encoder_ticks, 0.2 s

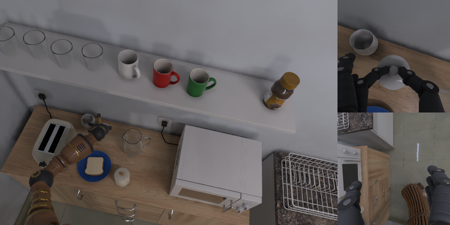R joints 27 99 135 -82 85 -2, 419 -370 513, 41 1 -91, -62 -73 -29, 126, tips 0 -75 145, 23 74 147, 0 74 147, -23 74 147. L joints 3 56 73 28 -60 146, 498 762 132, 28 51 -81, 87 -49 0, 13, tips 0 17 144, 23 -81 144, 0 -15 146, -23 -81 144. Torso joints 884. Camera 285 31 1574, 37 36 -86, 82 -56 12
2350,3170,3588,1119,3018,2024,126,0,-75,145,23,74,147,0,74,147,-23,74,147,2081,2687,2876,2361,1361,3704,13,0,17,144,23,-81,144,0,-15,146,-23,-81,144,884

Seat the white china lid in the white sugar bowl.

2358,3153,3588,1113,3036,2026,126,0,-75,145,23,74,147,0,74,147,-23,74,147,2144,2676,2795,2365,1382,3634,0,0,2,138,23,-81,144,0,9,135,-23,-81,144,884
